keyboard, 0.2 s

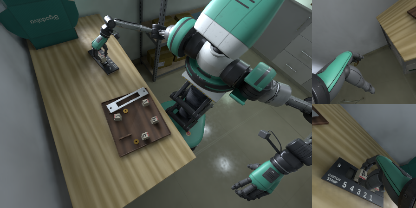R -292 716 753, 0 100 -2, -76 -1 -65, 26, tips 15 27 124, 24 67 125, 7 68 125, -10 43 56, -22 42 51. L 402 611 35, 0 100 0, 73 0 69, 96, tips 15 12 123, 21 -106 124, 4 -106 125, -13 -107 122, -28 -104 102. Base. Camera 786, 8 86 50, 100 -9 0

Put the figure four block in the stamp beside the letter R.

R> f9 x14
